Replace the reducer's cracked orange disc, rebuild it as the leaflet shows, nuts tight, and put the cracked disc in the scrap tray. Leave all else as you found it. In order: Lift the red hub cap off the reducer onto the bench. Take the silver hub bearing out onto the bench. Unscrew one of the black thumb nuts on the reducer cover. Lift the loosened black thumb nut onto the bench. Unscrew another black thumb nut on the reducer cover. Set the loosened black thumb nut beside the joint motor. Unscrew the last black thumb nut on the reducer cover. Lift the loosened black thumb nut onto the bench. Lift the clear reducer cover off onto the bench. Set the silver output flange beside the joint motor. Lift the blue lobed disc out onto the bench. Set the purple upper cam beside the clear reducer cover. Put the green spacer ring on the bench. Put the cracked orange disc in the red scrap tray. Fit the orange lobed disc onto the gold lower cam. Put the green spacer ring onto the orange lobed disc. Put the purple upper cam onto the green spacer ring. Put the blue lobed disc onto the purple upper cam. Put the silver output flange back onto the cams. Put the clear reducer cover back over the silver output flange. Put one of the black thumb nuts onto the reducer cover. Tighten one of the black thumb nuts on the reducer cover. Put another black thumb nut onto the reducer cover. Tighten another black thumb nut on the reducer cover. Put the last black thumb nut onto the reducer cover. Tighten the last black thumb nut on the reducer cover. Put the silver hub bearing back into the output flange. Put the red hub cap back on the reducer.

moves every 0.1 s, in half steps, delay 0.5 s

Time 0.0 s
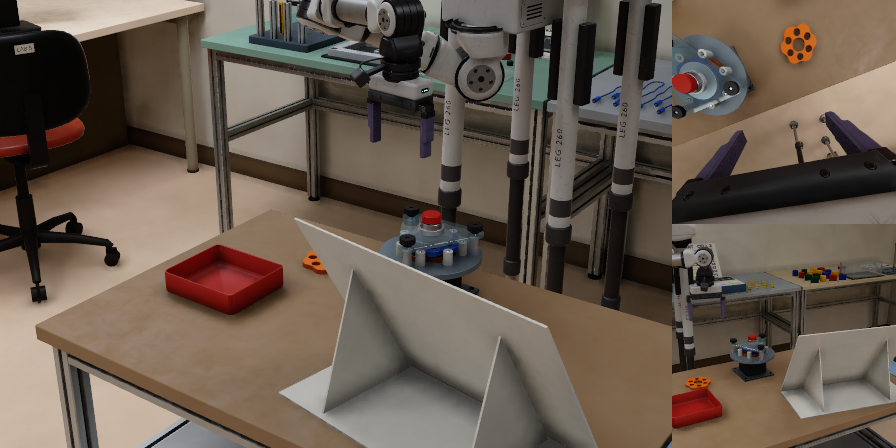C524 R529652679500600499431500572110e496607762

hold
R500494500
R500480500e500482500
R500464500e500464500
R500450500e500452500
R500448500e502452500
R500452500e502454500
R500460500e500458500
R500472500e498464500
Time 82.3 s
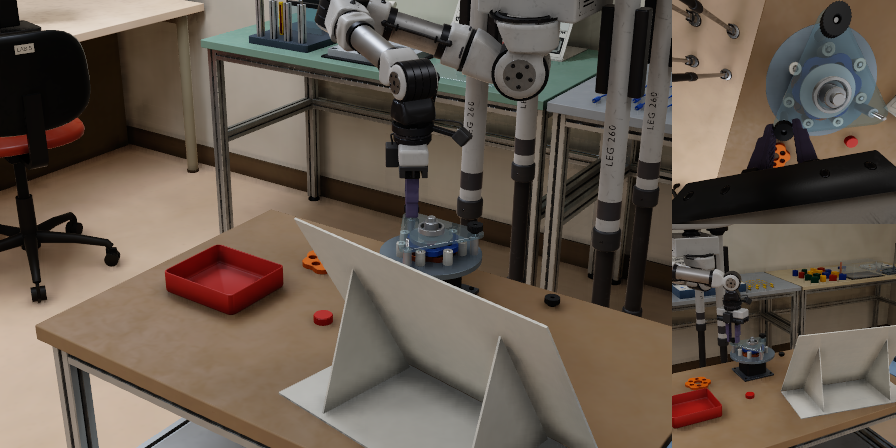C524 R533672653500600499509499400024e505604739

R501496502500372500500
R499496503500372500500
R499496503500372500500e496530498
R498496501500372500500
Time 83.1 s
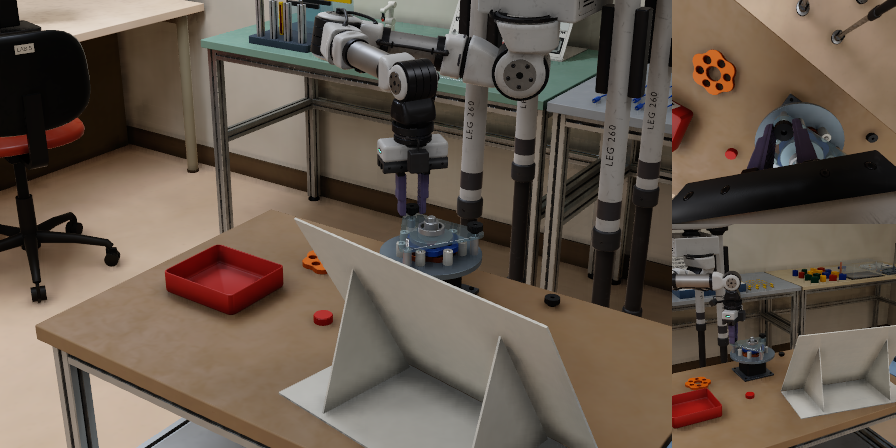C524 R533672653500600500595500531024e503616738

R498494501499372498500
R498494501499372498500
R498494501498372501500
R500494500497372499500e502484506
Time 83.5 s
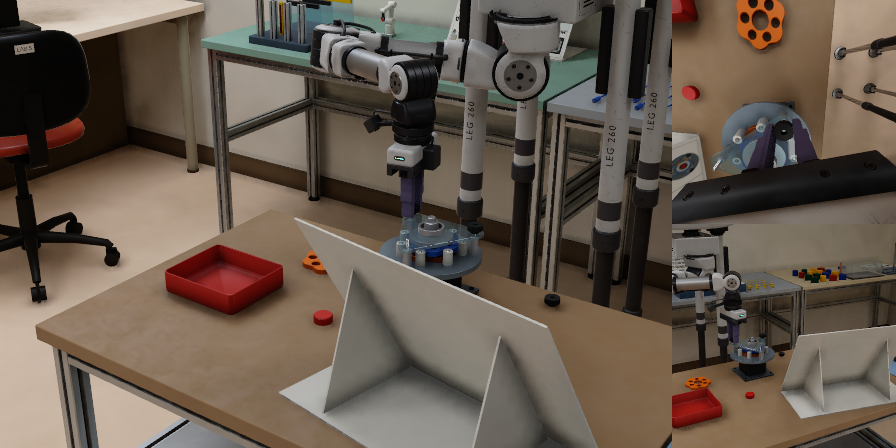C524 R533672653500600500535500594024e502622737

R500494500499372498500
R500494500499382498500
R500494500500422500500
hold
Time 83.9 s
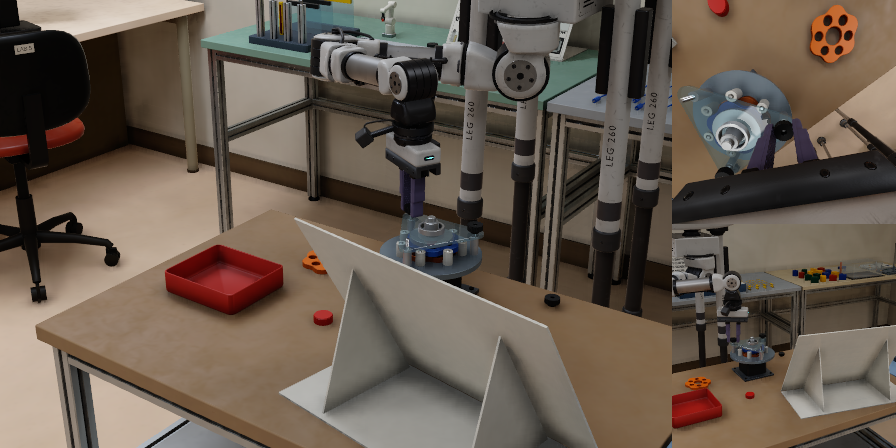C524 R533672654500600500449500586024e502626737

R500494500499494498500
hold
hold
R500500500500500500500
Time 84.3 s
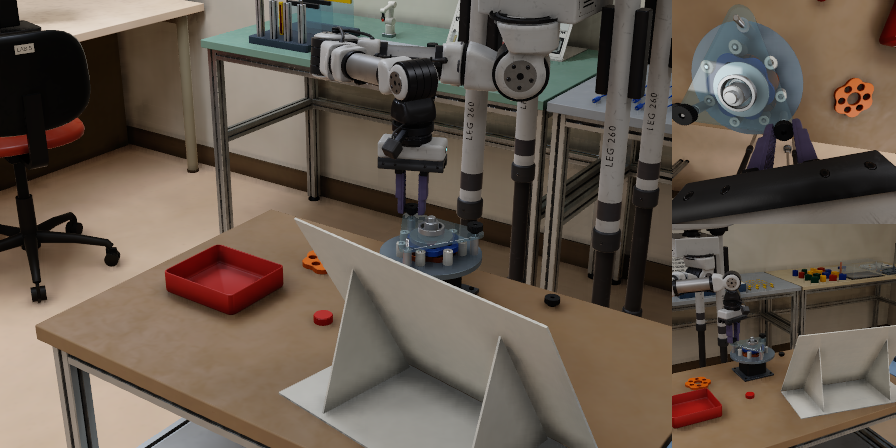C524 R533672654500600500401500516024e502625737

hold
hold
hold
R500500500500500500510
R500500500500500500509
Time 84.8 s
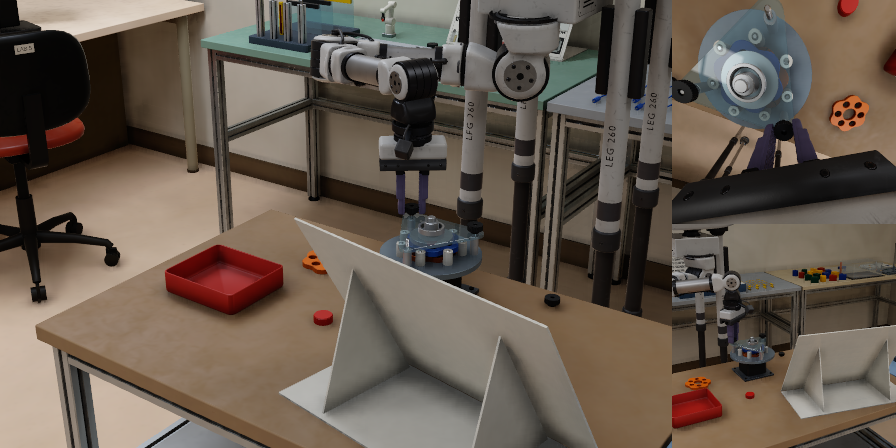C524 R533672654500600500400500501024e502626737

hold
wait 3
R500500500500504500500
R500498500500540500500
R500496500500588500500
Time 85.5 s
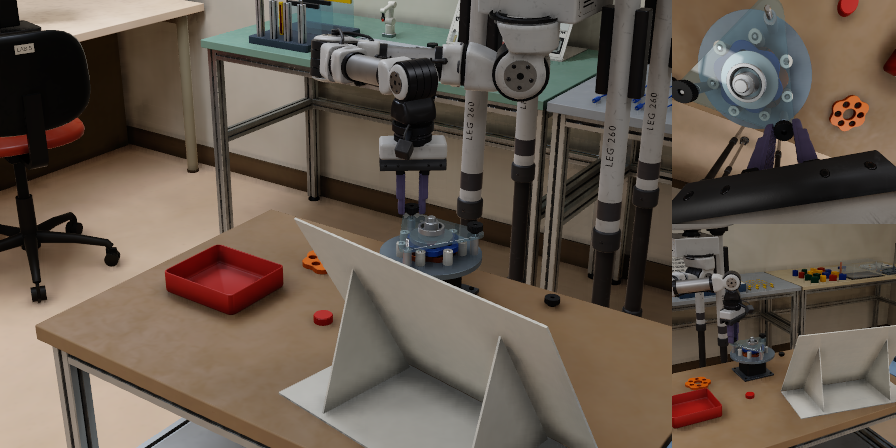C524 R533672654500600500400500501031e502626737

R500496500500618500500
R500498500500626500500
R500498500500628500500
R500500500500628500500
R500500500500628500500
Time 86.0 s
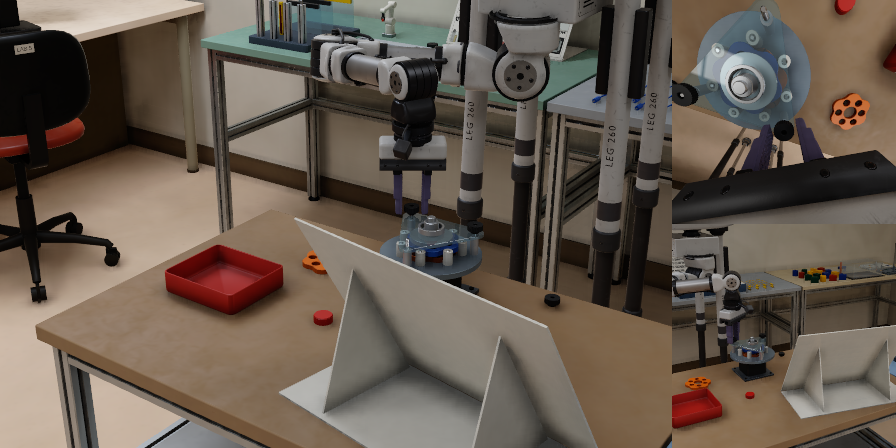C524 R533672654500600500401500511033e502625737

R500500500500628500500e502484503
R500500500500628500500
R500502500500628500500
R500500500500628500500
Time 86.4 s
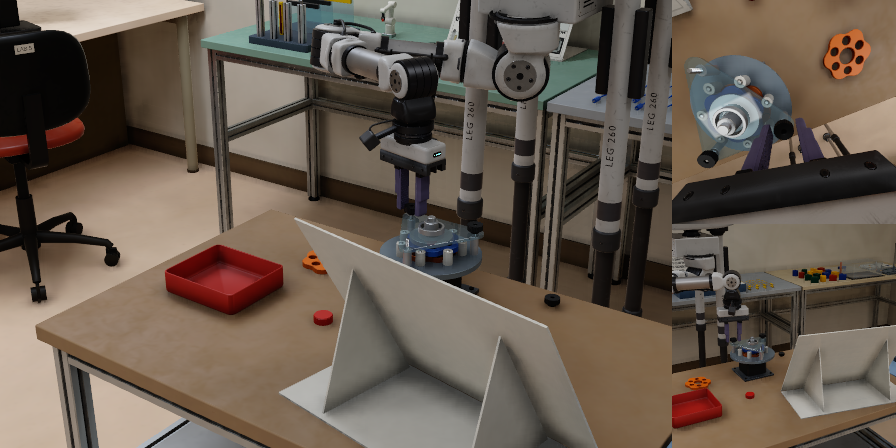C524 R533672654500600500443500582033e502620738

R500500500500628500500
R500500500500628500500
R500500500500626500500
R500500500500626500500
